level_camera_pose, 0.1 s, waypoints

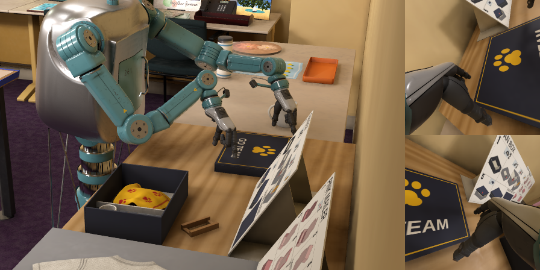R 92 793 1830, 0 100 1, 52 0 -85, 71, tips 15 -12 123, 16 105 124, 6 43 74. L 306 795 2023, 0 100 0, -53 0 85, 72, tips 15 12 123, 15 -106 124, 6 -43 75. Base. Camera 865, 1 38 93, 100 -2 0
R523698707500600501552500415071t500500500i500500500m500500500 L577699756500600500447500585072t500500500i500500500m500500500 B500500500

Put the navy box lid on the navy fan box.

R523707707500600501552500415070i500501500 L577707756500600500447500585072t501500500i501500500 B501500500
